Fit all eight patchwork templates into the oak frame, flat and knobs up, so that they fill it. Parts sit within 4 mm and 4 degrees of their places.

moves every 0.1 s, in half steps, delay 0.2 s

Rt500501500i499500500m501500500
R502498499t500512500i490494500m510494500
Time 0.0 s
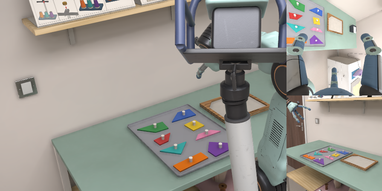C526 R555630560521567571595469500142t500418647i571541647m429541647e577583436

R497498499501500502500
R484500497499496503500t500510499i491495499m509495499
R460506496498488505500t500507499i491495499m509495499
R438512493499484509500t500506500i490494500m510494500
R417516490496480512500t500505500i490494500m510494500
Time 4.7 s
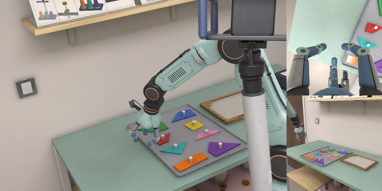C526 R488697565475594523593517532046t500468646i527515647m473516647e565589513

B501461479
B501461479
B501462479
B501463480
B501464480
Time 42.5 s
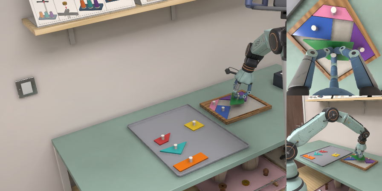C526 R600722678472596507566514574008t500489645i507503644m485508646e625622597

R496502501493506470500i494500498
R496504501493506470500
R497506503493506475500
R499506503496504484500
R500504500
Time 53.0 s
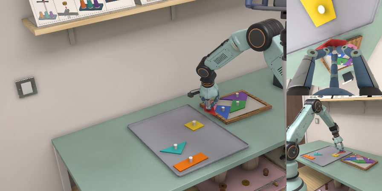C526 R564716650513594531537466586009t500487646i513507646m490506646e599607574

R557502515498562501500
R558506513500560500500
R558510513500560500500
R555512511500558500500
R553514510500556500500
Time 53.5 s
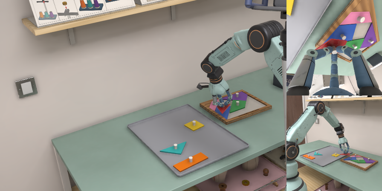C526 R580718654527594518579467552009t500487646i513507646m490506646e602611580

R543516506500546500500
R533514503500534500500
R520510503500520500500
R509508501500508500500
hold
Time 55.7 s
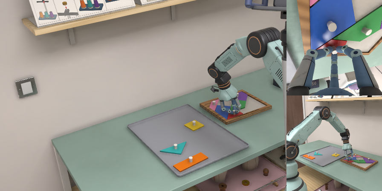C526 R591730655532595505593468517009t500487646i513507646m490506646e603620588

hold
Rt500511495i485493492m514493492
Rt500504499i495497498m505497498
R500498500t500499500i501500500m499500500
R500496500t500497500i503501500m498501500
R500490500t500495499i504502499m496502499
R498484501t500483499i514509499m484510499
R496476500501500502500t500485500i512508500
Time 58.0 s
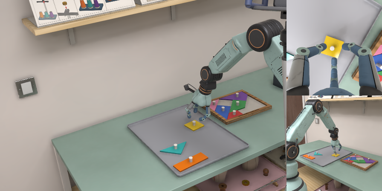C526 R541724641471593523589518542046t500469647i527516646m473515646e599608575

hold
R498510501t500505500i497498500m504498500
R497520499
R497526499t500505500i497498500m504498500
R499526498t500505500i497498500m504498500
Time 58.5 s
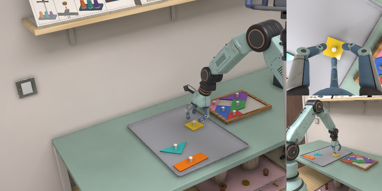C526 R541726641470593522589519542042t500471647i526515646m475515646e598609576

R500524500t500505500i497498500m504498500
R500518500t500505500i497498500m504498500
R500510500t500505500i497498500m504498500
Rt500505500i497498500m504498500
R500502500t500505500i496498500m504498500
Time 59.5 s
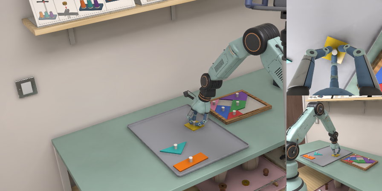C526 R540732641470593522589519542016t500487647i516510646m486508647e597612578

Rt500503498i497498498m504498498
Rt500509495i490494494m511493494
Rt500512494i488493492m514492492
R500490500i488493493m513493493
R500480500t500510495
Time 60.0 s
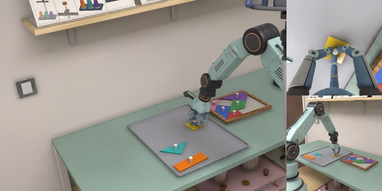C526 R540732641470593522589519542010t500490646i514508646m488506646e597612578

R503466503500502500500
R508456510500506500500
R516452526500514500500
R527452543499522498500
R543462563497532499500t500510495i487492493m513493493
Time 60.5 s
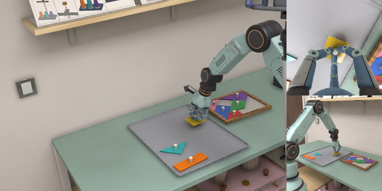C526 R542723643471593524591519538010t500490646i514508646m489506646e600608575

R556476577497540499500m514493492
R568488586499546496500
R576498589499548496500t500511494m514492492
R580506590499550498500t500512493i484491491m516491490
R583510586497550499500t500514492i483490489m517490489
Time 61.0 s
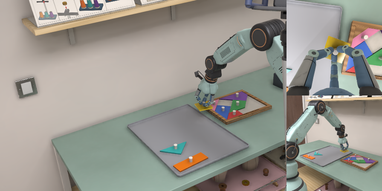C526 R561717667484594531598518497009t500490646i514508646m489506646e604611581

R584512578497546499500t500513493i483490490
R584514571499544498500
R570516557499536498500
R552514543499526498500
R531510525500516500500
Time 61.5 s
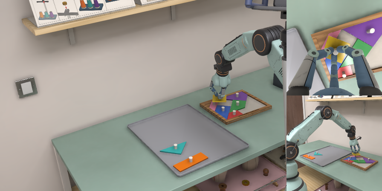C526 R581720684497595532590516461009t500491646i514508645m489506646e610620592

R514508510500508500500
R506502504
R503500501502500499500
R500500500
hold
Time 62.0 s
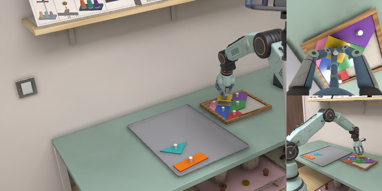C526 R586722688499595532587516454009t500491646i514508645m489506646e611623594

hold
hold
R500506500498500501500
R500512500
R501518502498500501500
R501522502498498501500
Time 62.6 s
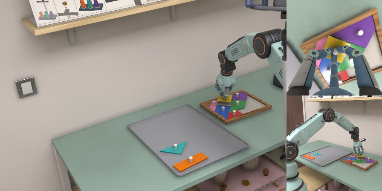C526 R585723688499595531587516454009t500491646i514508645m489506646e611624595

R502520499
R502516499
R500514500
R498512501
R500510500
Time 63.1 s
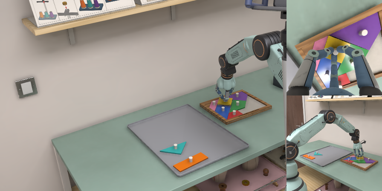C526 R586729688498595531587516454009t500491646i514508645m489506646e610626596

R502508499m518491489
R502506499
R500504500
hold
hold
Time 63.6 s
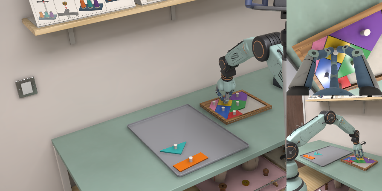C526 R586730688498595531587516454011t500490646i515508646m489507646e610627597

Rt500507496i491494495m509495495
R500500500t500499500i499500500m501500500
R500498500t500498500i502501500m498501500
R500496500t500496500i503502500m497502500
R500490500t500488500i509505500m491505500
R500484500t500481500i515509500m485509500
R495476498i510506501m488507501
R486470492500498500500t500492500i504502500
R470466481501492502500
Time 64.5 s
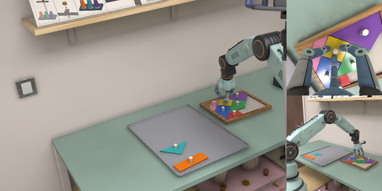C526 R585727688498595531587516454043t500471646i527516646m475514646e610625596

R451466467501488502500
R430474449503482501500
R412482435505476502500
R406490424507474506500
R406496418505474509500i500500501
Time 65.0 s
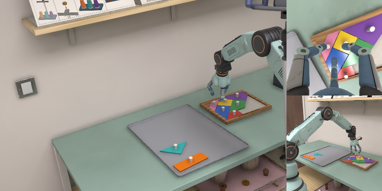C526 R572720679494595532592518465046t500469646i527516646m473515647e606617588

R412500413505474507500
R413502410504472505500
R419502408504472505500
R422500405503472503500
R428500405500474500500
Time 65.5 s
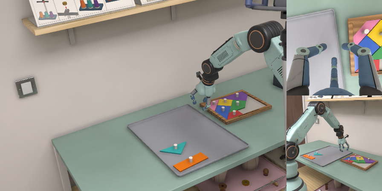C526 R545719653479592534597525493046t500469646i528516647m473515647e599609576

R433502401499474498500
R438502401500474496500
R443502399500474494500
R447506396498474494500
R451510397498474494500
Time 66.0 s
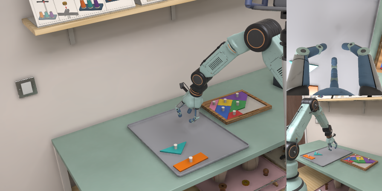C526 R528719629474592530596522515046t500469646i527516647m473515647e593604565

R458514398500474496500
R465516404501476497500
R475516422500482500500
R484516440500486500500
R491512465500490500500
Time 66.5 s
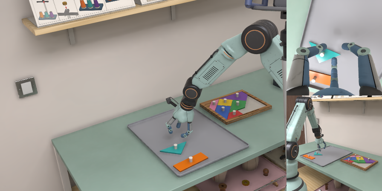C526 R516722601472593524591518537046t500469646i527516647m473515647e588603556

R496508482
R498504494
hold
hold
hold
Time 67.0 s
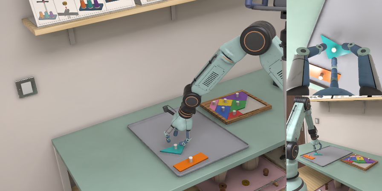C526 R514724594470593522589518542046t500469646i527516647m473515647e587603555

R500508500500498500500t500504501i495497500m505497500
R499518498
R499524498t500504500i495497499m505497499
R500524500t500506500i495497500m505497500
R502522499t500506500i495497500m505497500
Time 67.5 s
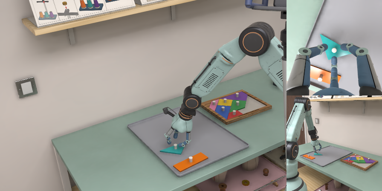C526 R514728594470593522588518543037t500473647i523513647m478513647e586604556

R500518500t500505500i495498500
R500510500t500506500i495497500m505497500
R500504500t500505500i495497500m505497500
R500502500t500505500i495497500m505497500
Rt500506500i495497500m505497500
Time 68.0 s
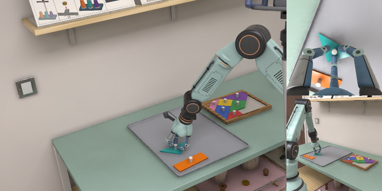C526 R514732594470593522588518543020t500482647i516509647m484509647e584606557

Rt500505500i495497500m505497500
Rt500501499i498499499m502499499
Rt500506497i491495495m509495495
Rt500512493i484491490m515491490
Rt500516492i480489487m520489487
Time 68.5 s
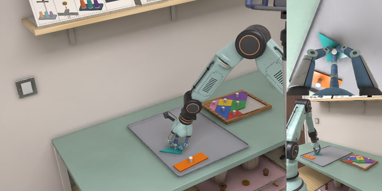C526 R514732594470593522588518543012t500486647i512507647m488507647e584606557

Rt500515492m519489488
hold
R500492500
R500480500
R503466503498498501500
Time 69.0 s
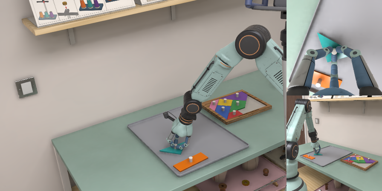C526 R514730594470593522588518543010t500487646i511507646m489506646e584606557

R506456511
R512452527500494500500
R519452546500490500500
R532462569500488500500
R542474585499484498500
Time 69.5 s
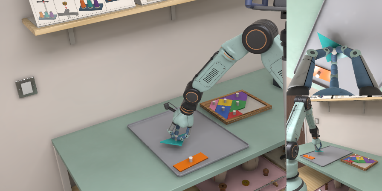C526 R518719602468593520586519548010t500487646i511507646m489506646e591601557

R550488595499482498500
R558496598499480498500
R564500598500480500500
R567500595500480500500
R572500591501480497500
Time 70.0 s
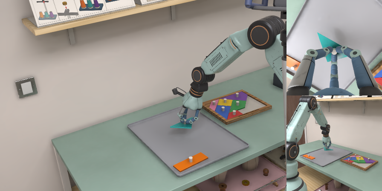C526 R531716625467593514578518560009t500487646i511507646m489506646e599603567

R576500589501482497500i482488488
R581500587501482497500
R585500586501480497500
R589500580500480500500
R592500577500482500500
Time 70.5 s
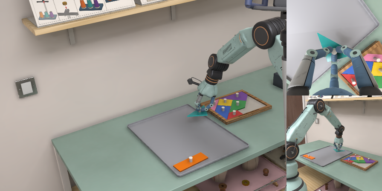C526 R556716651466594507564517575009t500487646i511506646m489506646e607608580

R595500573501482497500
R600500569501482497500
R605502565501482497500
R608502560501480497500
R611506557501480497500
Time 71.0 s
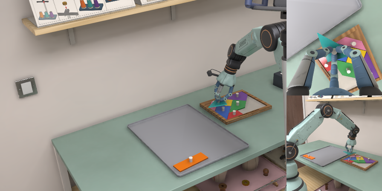C526 R580716669466594502552517584009t500487646i511506646m489506646e618617592

R611510553501482497500
R608514545499484498500
R604516538499484498500
R588516529501486497500
R567514520502490499500
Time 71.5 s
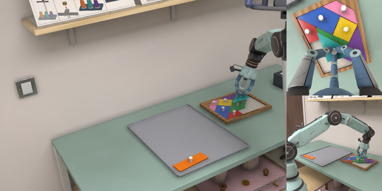C526 R611719682468595496537516592009t500487646i512506646m489506646e632630603

R541510513
R519508506499498498500
R505504502
hold
hold
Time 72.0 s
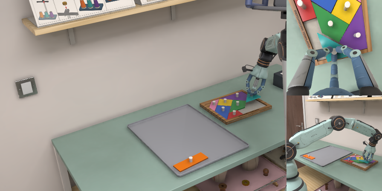C526 R621722685469595495532516593009t500487646i511506646m489506646e637635606

hold
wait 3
R500506500
R500512500501502502500
R500520500
R502522499
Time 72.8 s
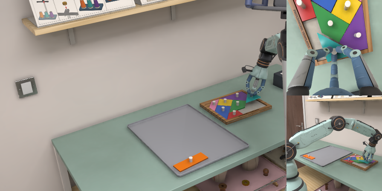C526 R621723685468595495533516593009t500487646i511506646m489506646e637635606

R500520500502500499500
R500516500
R500512500
R500512500
R500510504
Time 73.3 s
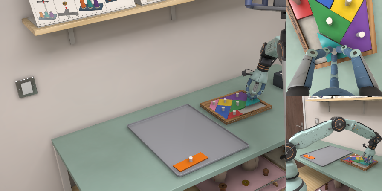C526 R621728685468595496533515593009t500487646i511506646m489506646e637637606

R498508507
R498506507
R500504504
hold
hold
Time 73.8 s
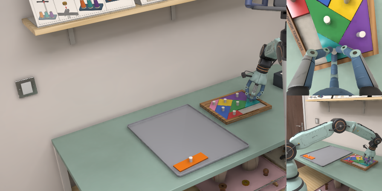C526 R621730686468595496533515593009t500487646i511506646m489506646e637640607

Rt500507497i490494495m509494495
R500498500t500499500i499500500m501500500
Rt500498500i502501500m498501500
R500496500t500496500i503502500m497502500
R500490500t500490499i509505499m491505499
R498484501t500484500i515509500m485509500
R495476498i512507500m488507500
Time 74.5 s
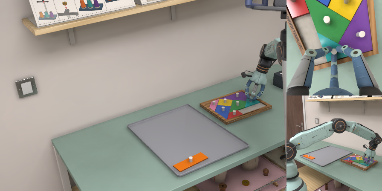C526 R621730686468595496533515593017t500483647i514508647m486508647e637639607

R487470494500502500500
R467468485499504498500t500498500
R442466475500508496500
R417474460504510492500
R398482448507514489500
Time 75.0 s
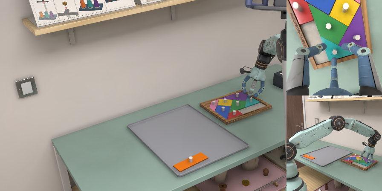C526 R615722684469595497535515592047t500468647i527516647m473515647e633631603

R387490437511516490500
R389496430516518492500
R393498424519518493500
R395500419520518497500
R403500417518516502500
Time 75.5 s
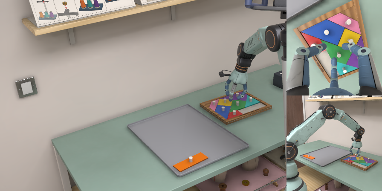C526 R584719666479597513551499586047t500468647i527516647m473516647e616611587

R409500414512516504500
R414500412507516506500
R417502409503514508500
R423500407496514508500
R428500403490514508500
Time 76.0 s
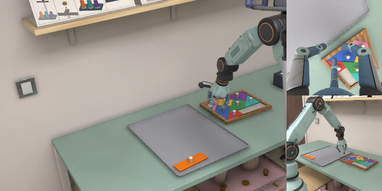C526 R561719646479594526562492578047t500468647i528516647m473516647e607601571

R434500403487514505500
R440500401484512504500
R445500399482512503500
R450500399484514502500
R456502399485514501500
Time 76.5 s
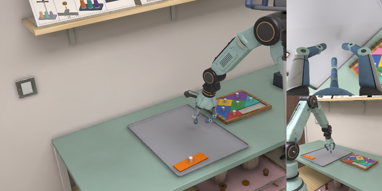C526 R541719616477596519572504569047t500468647i528516647m473516647e601598561

R462502397487514500500
R466506397489514500500
R473510397492514501500
R479514403496514501500
R485516407499514503500
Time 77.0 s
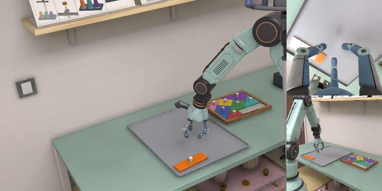C526 R531720587479597512581510558047t500468647i528516647m473516647e597595552

R489516425500512504500
R494514443500508504500
R498510467499504503500
R500508483498502501500
hold
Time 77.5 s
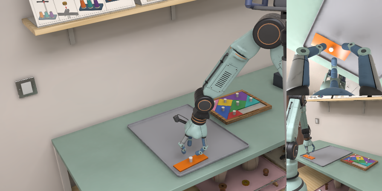C526 R528724569478596514586513550047t500468647i528516647m473516647e594595546

hold
hold
R498510501t500505500i496498500m504498500
R499518503500502500500
R499524503t500505500i496498500m504498500
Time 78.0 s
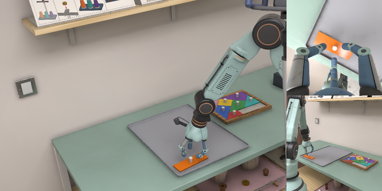C526 R528725568478597513586513550045t500469647i527515647m473515647e593595546

R499526503t500505500i496498500m504497500
R501524502t500505500i496498500m504497500
R500518500t500505500i496497500m504497500
R500510500t500505500i496497500m505498500
R500506500t500505500i496497500m505498500
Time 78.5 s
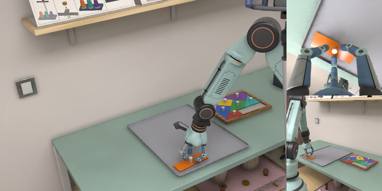C526 R528731569478597513586513549031t500477647i521512647m479512647e589598548

Rt500505500i495498500m505498500
Rt500505500i495498500m505497500
Rt500505500i495498500m505497500
Rt500505500i495497500m505497500
Rt500501500i495497500m503498500
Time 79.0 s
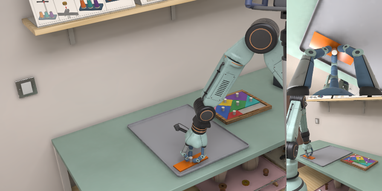C526 R528732569478597513586513549016t500485647i515509647m486508647e588599548

Rt500503498i495497497m505497497
Rt500509495i489493492m512493492
Rt500515492i483490488m518489488
R500498500t500515492i482490489m519489488
R500490500
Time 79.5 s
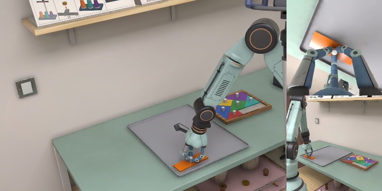C526 R528732569478597513586513549010t500487646i512506646m489506646e588599548

R500482500
R501468504
R502456510
R505452526
R510454545497502499500
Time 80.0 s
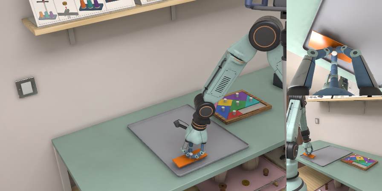C526 R528725570478597514586513549008t500488646i511506646m489506646e593595547

R517464568
R523476585500502500500
R531488595500502500500
R537496599499504498500
R544500601
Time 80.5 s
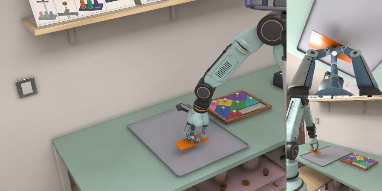C526 R534717589478597513587513548008t500488646i511506645m489506646e600593551

R547500598
R553500596502502499500
R558500594502504499500
R564500593499504498500
R568500590
